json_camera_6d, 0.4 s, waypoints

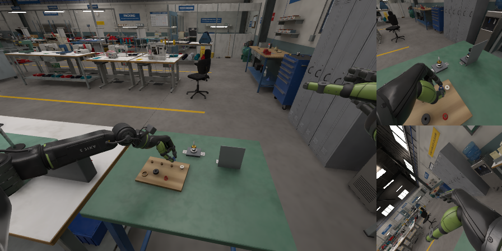R 292 -92 305, -32 -53 78, 94 -27 21, 96, tips 15 -12 123, 21 106 124, 4 106 125, -13 107 122, -28 104 102. L -63 132 631, 50 82 27, -39 49 -78, 2, tips 15 -34 124, 16 -58 125, 6 -44 69, -10 -41 61, -21 -40 55. Base. Camera 537, 0 -84 -54
{"right": {"position": [0.292, -0.092, 0.305], "rotation": [-0.099, -0.804, -0.586, 0.941, -0.268, 0.207], "gripper": 0.096, "thumb": [0.015, -0.012, 0.123], "index": [0.021, 0.106, 0.124], "middle": [0.004, 0.106, 0.125], "ring": [-0.013, 0.107, 0.122], "little": [-0.028, 0.104, 0.102]}, "left": {"position": [-0.063, 0.132, 0.631], "rotation": [0.770, -0.286, -0.570, -0.391, 0.494, -0.776], "gripper": 0.002, "thumb": [0.015, -0.034, 0.124], "index": [0.016, -0.058, 0.125], "middle": [0.006, -0.044, 0.069], "ring": [-0.010, -0.041, 0.061], "little": [-0.021, -0.040, 0.055]}, "base": [0.000, 0.000, 0.000]}

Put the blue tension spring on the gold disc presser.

{"right": {"position": [0.293, -0.092, 0.306], "rotation": [-0.099, -0.804, -0.586, 0.941, -0.267, 0.208], "gripper": 0.096, "thumb": [0.015, -0.012, 0.123], "index": [0.021, 0.106, 0.124], "middle": [0.004, 0.106, 0.125], "ring": [-0.013, 0.107, 0.122], "little": [-0.028, 0.104, 0.102]}, "left": {"position": [-0.022, 0.069, 0.679], "rotation": [0.808, -0.347, -0.476, -0.254, 0.524, -0.813], "gripper": 0.000, "thumb": [0.015, -0.037, 0.123], "index": [0.016, -0.055, 0.125], "middle": [0.006, -0.044, 0.069], "ring": [-0.010, -0.041, 0.061], "little": [-0.021, -0.040, 0.055]}, "base": [0.000, 0.000, 0.000]}
